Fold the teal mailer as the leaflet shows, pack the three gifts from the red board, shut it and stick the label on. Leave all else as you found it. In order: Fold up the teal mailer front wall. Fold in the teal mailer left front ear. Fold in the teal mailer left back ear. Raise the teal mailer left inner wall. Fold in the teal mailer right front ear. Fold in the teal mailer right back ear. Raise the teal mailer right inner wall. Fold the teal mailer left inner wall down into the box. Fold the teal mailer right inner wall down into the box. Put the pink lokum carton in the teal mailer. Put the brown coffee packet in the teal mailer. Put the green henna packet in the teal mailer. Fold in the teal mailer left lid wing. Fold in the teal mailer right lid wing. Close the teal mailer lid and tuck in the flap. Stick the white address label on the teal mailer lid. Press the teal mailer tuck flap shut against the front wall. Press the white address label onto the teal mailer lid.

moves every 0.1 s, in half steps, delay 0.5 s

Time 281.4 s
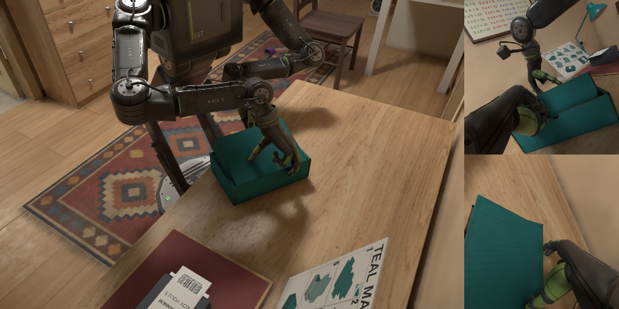C542 R522668427471595487595527483096t514489623i524608622m506602625r490540566l479539560e436609426 L511667463512582444454554570000t516458623i524450625m506454624r490459560l479460555e562642541

R492514506499500489500t504507502i500493503 L494478517506506501500
R490514506497500487500t503508502i500492503 L495472511507508504500
R492512506498498485500i500492503 L504474493507510504500
R492512506497498487500i501491503 L510486476507510504500e531460493
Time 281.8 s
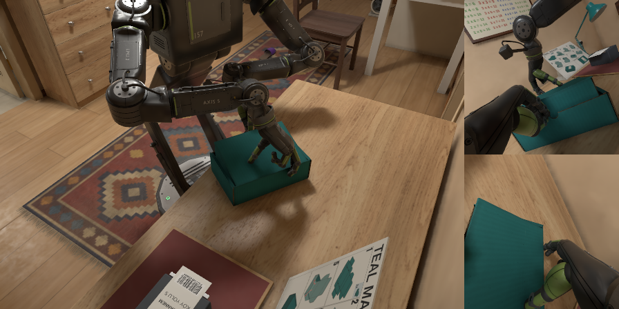C542 R522668427473595487595524483096t515489623i524609622m506602625r490540566l479539560e435609426 L511667463511582444454554570000t516459622i524450625m505454623r490459560l479460555e562642541

R493512504497500487500t500504501 L514502469509508504500
R493512504498500491500i501492502 L512520476509508504500
Rt499505501i501493502 L507532487507508504500
R495510505500498498500 L503534497505508503500
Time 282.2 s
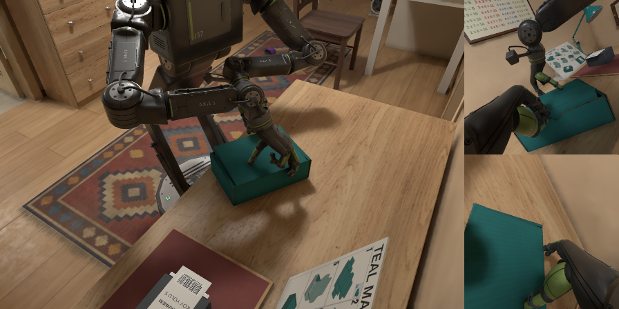C542 R521669427479597486597518482096t517490624i523607624m506602625r490540566l479539560e431610426 L510663464508584446455551573000t517458622i524450625m506452624r490459560l479460555e564640542

Rt499506501 L500530502505506503500
Rt499506501 L499520504
Rt498506501i502495501 L499514504502502500500
hold
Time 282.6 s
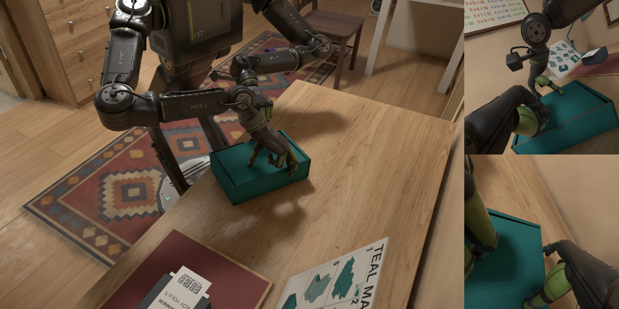C542 R521670427487598484598510482096t517490623i523603625m506602625r490540566l479539560e427612426 L513663459502588452459545579000t517458622i524450625m506452624r490459560l479460555e567635541

Lm500501501
hold
Rt498506501
Rm500499500
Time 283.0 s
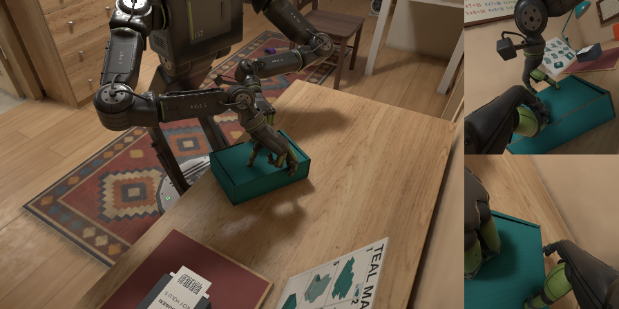C542 R521670427488598485598509482096t516489623i523602625m506602625r490540566l479539560e427612426 L514668458498589454461542582000t517458622i524450625m506451624r490459560l479460555e569635543

R492484498t499518502i501498500m500488500 L508490508e515478498
R488446491t499517501i501499500 L523454514e532456502
R477432484500506498500t500514500m500488500 L540438521500510498500
R462450480504520499500t500511500m500488500 L555460528503524495500
R456474478508536500500t500517500m500488500 L559482529504540491500
R460486479513548499500t500515500m500488500e496492499 L555490526505552489500
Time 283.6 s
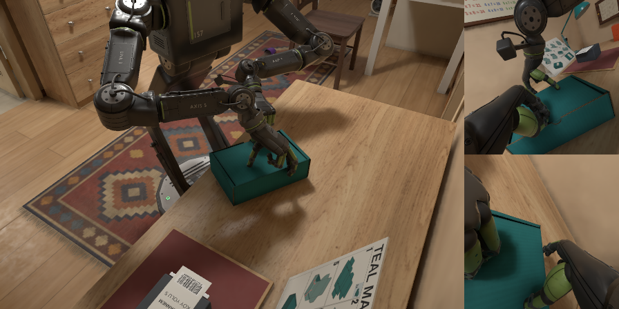C542 R521670427487598485598510481096t516490623i523602625m506602625r490540566l479539560e427612426 L514668458498589454462542582000t517458622i524450625m506452624r490459560l479460555e569634543

R465494483515552500500m500488500 L549494525505558489500
R466494481514554502500t500502500m500493500 L548496523507560489500e534388544
R467494483512552501500t500501500m500495500 L543496519506556491500e522378510
R469494484512548501500t500498500i499498501m500499500 L539494516504550491500e511376482
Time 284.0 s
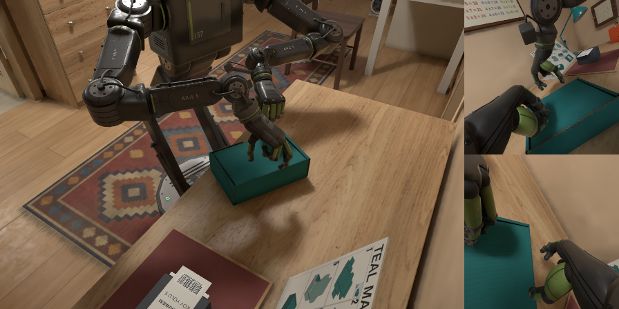C542 R516659424487598487597510476070t515509624i524601625m506587625r490540566l479539560e422607425 L522659462496590456469540586000t517459622i524450625m506452625r490459560l479460555e578624550

R470496486512544501500t501512497i499491502m500494498r500500498l500500498 L535496515504548491500
R470496486512544501500t500501500i500489500m500498500r500501500l501500500 L537496516504548491500
R469498486512546501500i500491499r500500501l500500501 L543494517504548491500e463366410
R467494485512546501500i500494498r500500501l500500501 L541492517505550489500e464416423
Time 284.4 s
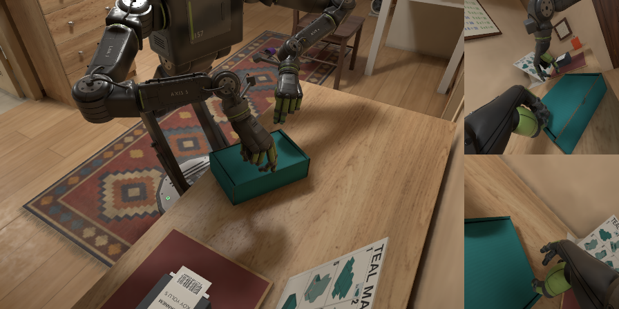C542 R508656420485599502581514443049t515523624i524601625m506572625r490540566l479539560e417605425 L533657467487592464510537592000t517459622i524450625m506452625r490459560l479460555e588604566

R467494485512546501500i500490499 L538494520507554487500e475464438
R469492486512548501500i500488500 L539496524509556488500e484494442
R467494485512552501500i500487500 L543498525509558488500e491514446
R463494484514554502500i500488500 L536498520506548491500e495528453
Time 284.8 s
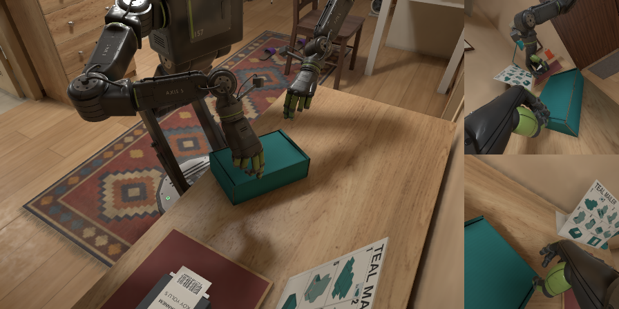C542 R502655416487598516556520420036t516529623i523593627m506568624r490540565l479539559e415605425 L541656470481594473545533583000t517459622i524450625m506452625r490459561l479460555e589577562

R463494484514554502500t501511498i500497500m500495499r500500499l500500499 L517500513503524495500e499528465
R462496486514554502500t499500500i500498500m500501500r499500500l501500500
R461494484514556502500t500498500i500498500m500501500r500500501 L497500503500500500500
R468496488510544501500r500500501
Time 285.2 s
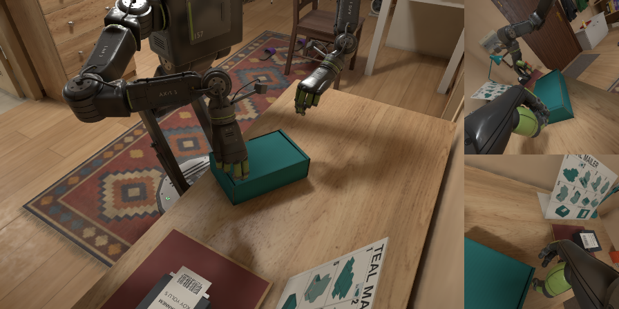C542 R496654413495596528525528408036t515524624i524581625m506569625r490540566l479539560e413605425 L551654474480597484575526561000t517459622i524450625m506452625r490459561l479460555e584564554

R484498496504522499500
R496500501502506500500
hold
hold
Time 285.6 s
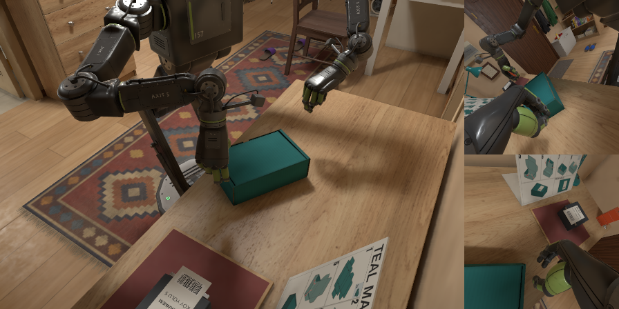C542 R489652409507593537487538408025t516530624i524573625m506567625r490540566l479539559e410604426 L556653476482598491588521544000t517459622i524450625m506452625r490459561l479460555e584565551

R499500504
hold
B505493502
B513481505
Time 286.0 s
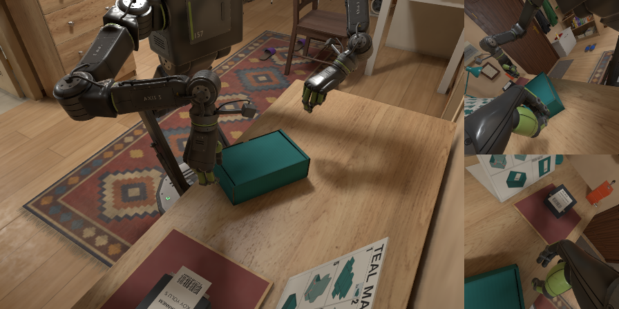C542 R485651407515591540468542415030t515524624i524570625m506569625r490540566l479539560e408604426 L556653476481598491588521544000t517459622i524450625m506452625r490459561l479460555e584565551

B521469509
Lt501498500 B524465509
L493502494 B521469508
B513481505
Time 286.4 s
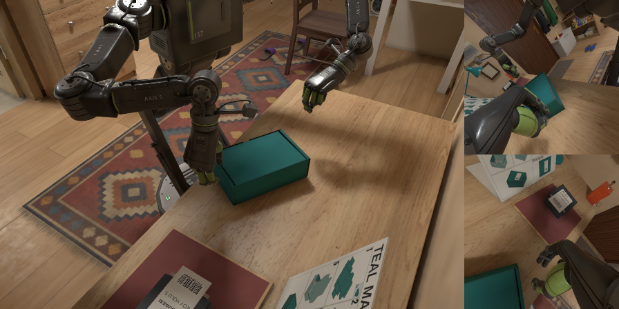C542 R485651408515591540468542415030t515524624i524570625m506569625r490540566l479539560e408604426 L556653476481598491587521544000t517459622i524450625m506452625r490459561l479460555e584565551

hold
hold
Lm500500499
hold
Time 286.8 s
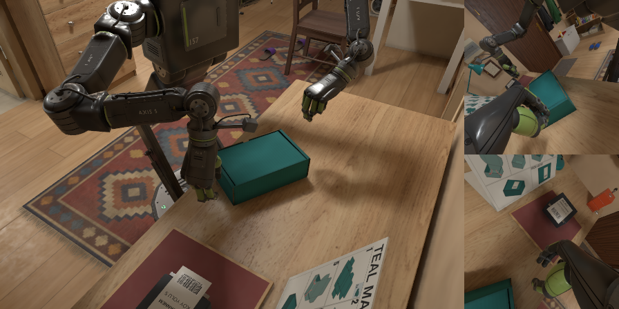C542 R484652392514590540470543415030t515524624i524570625m506569625r490540566l479539560e407604412 L553654463482598491586521546000t517459622i524450625m506452625r490459561l479460555e580565540

hold
hold
hold
Li499502500
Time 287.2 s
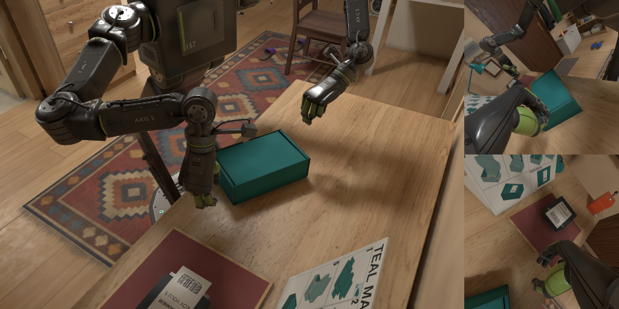C542 R484650391513591540471542414030t515524624i524570625m506569625r490540566l479539560e407604406 L553653462481598490586521546000t517458622i524450625m506452625r490459561l479460555e578565537

hold
hold
Rt500499501i500502501 L497500503
Rt500492502i499511503m499493496
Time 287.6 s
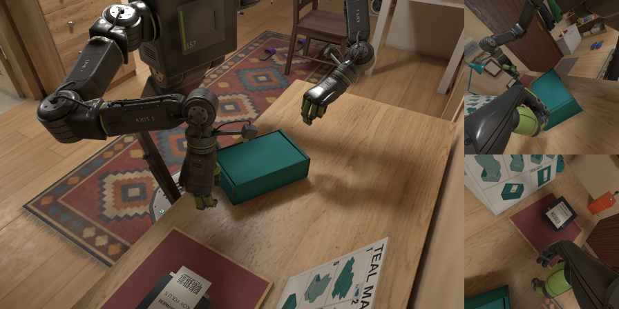C542 R484652389513591540471542414030t515524624i524570625m506569625r490540566l479539560e407604407 L553654460482598490586521546000t517458622i525450625m506451624r490459561l479460555e578565536

Rt499479502i496521502m499478478
Rt500471499i496530498m499477463
Rt500472497i495524497m499486460
Ri496516496m500494475 L499502504
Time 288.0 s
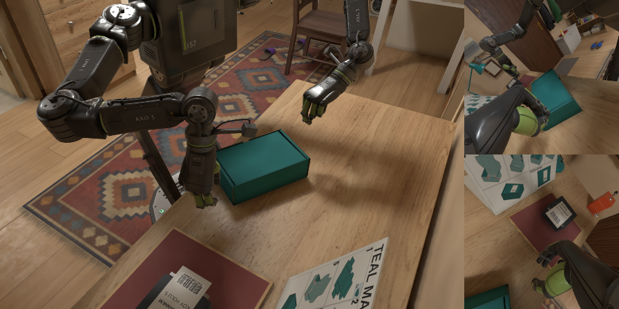C542 R484651390513591540471542414030t515524624i524570625m506569625r490540566l479539560e407604406 L553653461482598490586521546000t517458622i524450626m506451624r490459561l479460555e578565537

Ri495506498m501499488
Rm501499494
hold
hold
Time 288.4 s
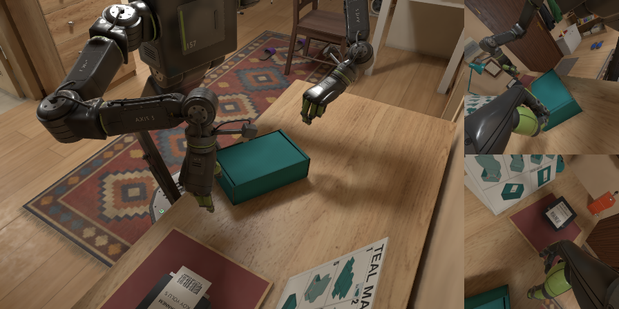C542 R484651390513591540471542414056t515501626i521596627m505546596r490540566l479539560e407604406 L552653461482598490586521546000t517458622i524450626m506451624r490459561l479460555e578565536

Rm500500499
R498500501500504498500t500510501i500494501
R492502482506524493500t500516501i500488501 L497500503
R485502461513544489500t500515501i500488501 L495500503e501522480
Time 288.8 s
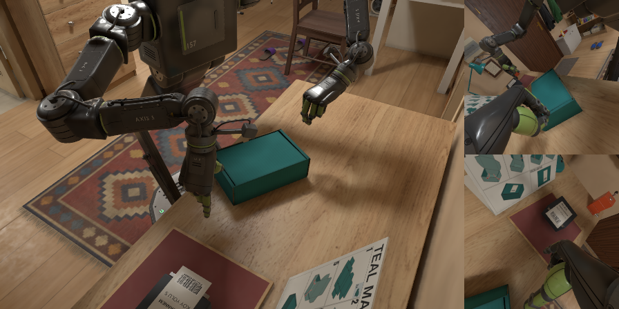C542 R484651390513591540471542414071t515488623i515605624m506544576r490540566l479539560e407604406 L552653461482598490586521546000t517458622i524450626m506451624r490459561l479460555e578565536

R481502452516554486500t500512500i500492499 Le503526480
R481502452516556486500t500513500i500490499
R483502452516558486500t500514500i500488500 L499502504
R483502454516556486500t500512500i500487500
R485502455516556486500t500510500i500488500
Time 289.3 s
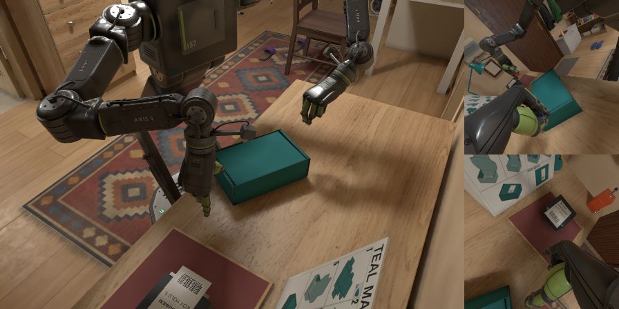C542 R484651388518590540465544417059t515497624i515598626m506544575r490540566l479539560e406604407 L552653461482598490586521546000t517458622i524450626m506451624r490459561l479460555e578565536

R485502455517556484500t501500500i500495500
R484504457516556486500t501506499i501492499m500500499r500500498l500500499
R482504456514556485500t500502500i500496500r500500499l499500500
R479506460514558485500i500496500
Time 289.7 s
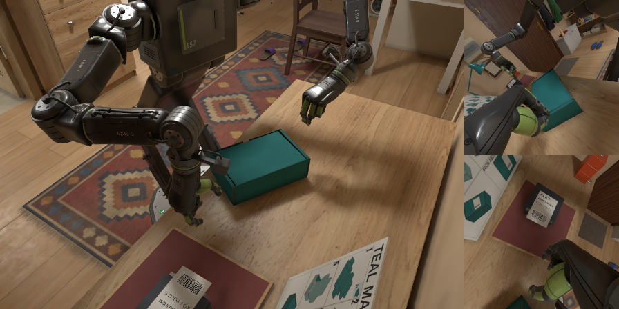C542 R482651377544582538441558444036t515513624i515584625m506544575r490540566l479539560e403605407 L552653461482598490586521546000t517458622i524450626m506451624r490459561l479460555e579566537

R472508464516556486500t500504500i500496500
R464512470516556486500t501518496i502483496m500500498r500501498l501500498e506504500
R458514479516556486500t500506499i500495499m500499500r500500501l501500500e497508503
R454516484514558485500t499496501i499504501m500500501r500500501e493512504
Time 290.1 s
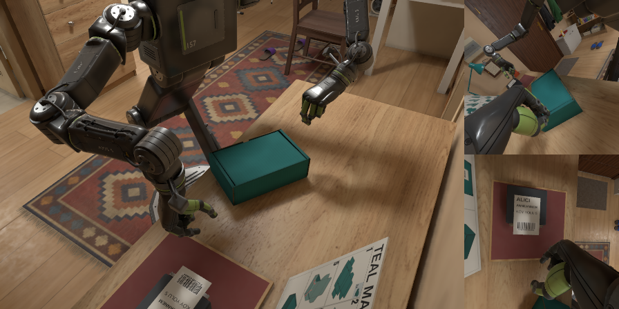C542 R479651366565572524431570479024t516520624i515574625m506544574r490540566l479539560e402606408 L552654461482598490586521546000t517458622i524450626m506451624r490459561l479460555e579566537

R457518489514554485500
R472510495509532490500
R489504501t500498500
R499500504500502500500
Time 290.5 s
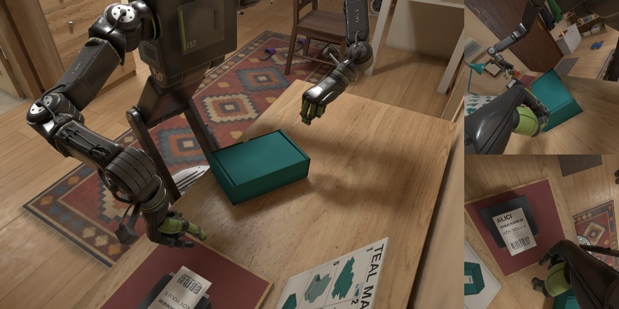C542 R475653356578563501438577516012t516528624i516565624m506544573r490540565l478539559e398607409 L552654461482598490586521546000t517458622i524450626m506451624r490459561l479460555e579566537

R499500504
hold
R497502505
R492514506
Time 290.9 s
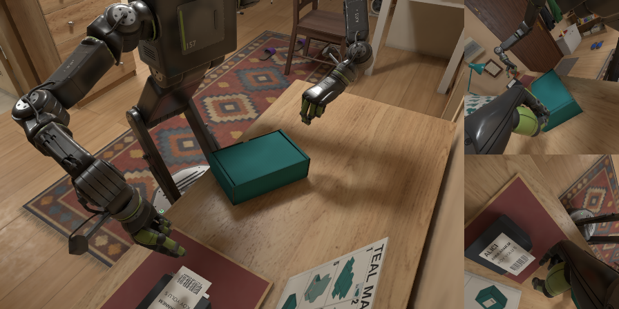C542 R466655352580556479456579543016t515525625i515568625m506544574r490540566l479539560e389608413 L552653461482598490586521546000t517458622i524450626m506451624r490459561l479460555e579566537

R489530510
R487538509
R490538508
R494538507
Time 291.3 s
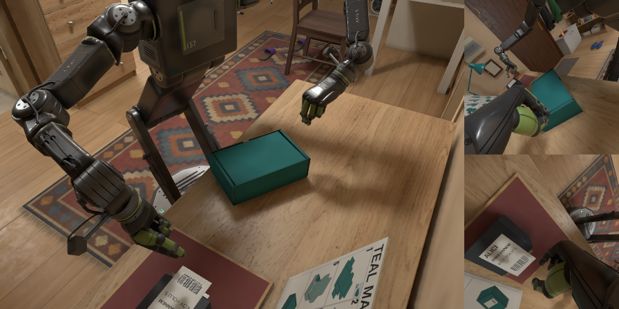C542 R466655352580556478456579544017t515525624i515569625m506544574r490540566l479539560e390608413 L552654461482598490586521546000t517458622i524450626m506451624r490459561l479460555e579566537

R499538504
R507530496
R515520489t500501500i500499500
R513510491t501506499i501495499m500500499r500500499l500500499
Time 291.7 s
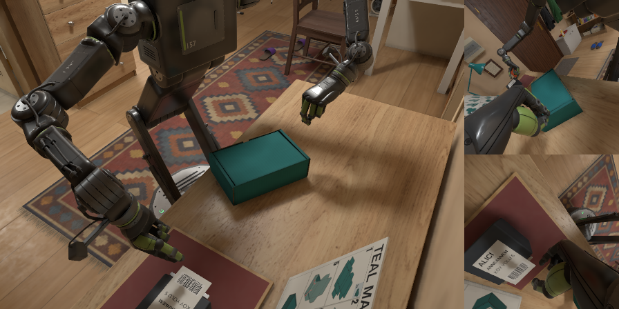C542 R465662352580556478456579544017t515525624i515569625m506544574r490540566l479539560e388609414 L552653461482598490586521546000t517458622i524450626m506451624r490459561l479460555e579566537

R505500497t500505500i500496500m500499500r500500501l501500500
R500496502t500504499i500497499r500500499l500500499
R501496504t500502501i499498501m500500501r500500501l500500501
R501496502t501500500i500499500
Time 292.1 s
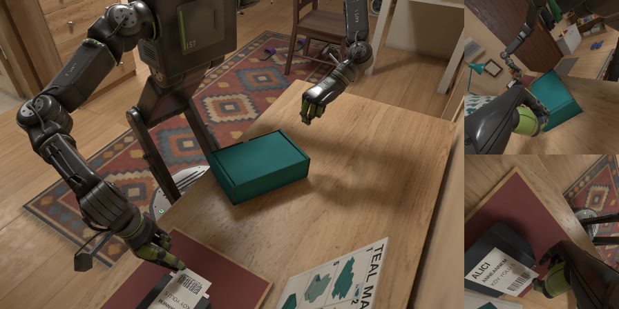C542 R466669351580556478456579544017t515525624i515569625m506544574r490540566l479539560e390612414 L552653461482598490586521546000t517458622i524450626m506451624r490459561l479460555e579566537

R501496502t500504499i500495499m500500498r500500499l500500499
R501496502t500504500i501495500m500501500r500500499l501500500
R501496502t500503500i500497500m500500499l500500499
R501496502t500501501m500500501r500500501l500500501
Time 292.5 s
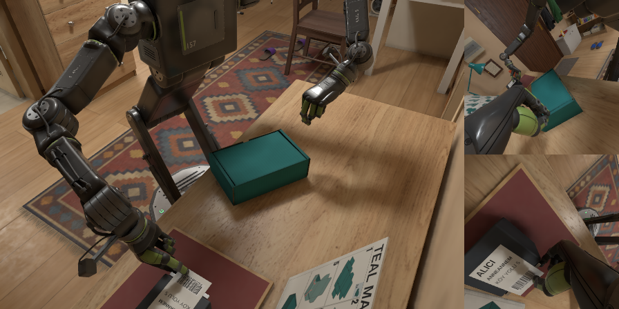C542 R467669350580556478456579544009t515530624i516565625m506543574r490540566l479539559e393613413 L552653461482598490586521546000t517458622i524450626m506451624r490459561l479460555e579566537

R501496502t500503500i500496500
R500498502
R500498502t500504500
Rt500504500i501495500
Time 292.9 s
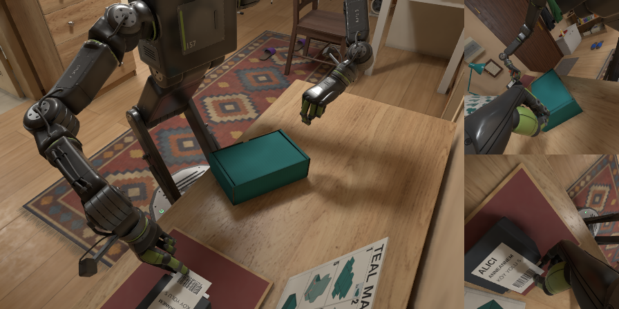C542 R468668349580556478456579544004t515533624i516560625m506544573r490540565l479539559e394613413 L552653461482598490586521546000t517458622i524450626m506451624r490459561l479460555e579566537

hold
Rt500504500i501495500
Rt499504500
Rt500502499i500496499
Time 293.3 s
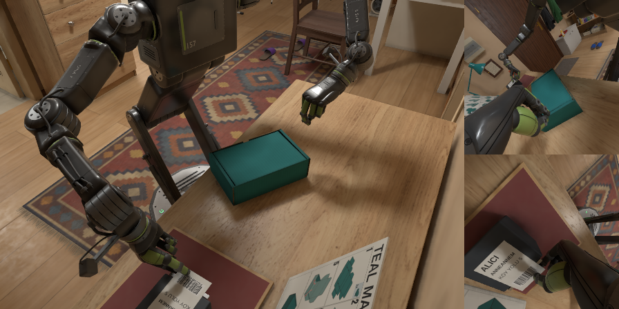C542 R468668349580556478456579544000t515536624i516557625m506543574r490540566l478539560e394613412 L552653461482598490586521546000t517458622i524450626m506451624r490459561l479460555e579566537

Rt500506497i501492497m500500498r500500497l500500498
R497498503i501494497m500500497l501500497
R498480501t501508498i501495498m500500497r500500497
R494460499m500500497r500500497l501501497
